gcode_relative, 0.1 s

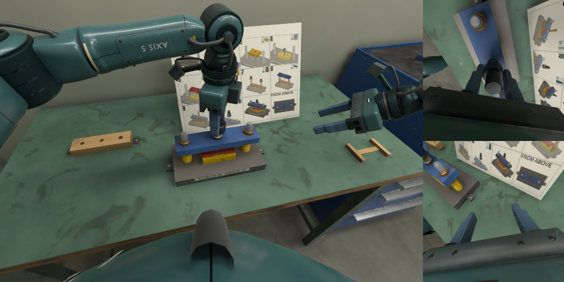R 503 -297 963, 37 66 -65, 87 -50 0, 70. L 459 -15 991, 0 0 -100, 95 -30 0, 37. Base. Head 0 47. Camera 109 0 1306, 68 0 -73, 0 -100 0

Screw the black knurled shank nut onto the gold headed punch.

T2 G91 G1 X0.0 Y0.0 Z-2.1 A0.0 B0.0 C0.0 S0.0
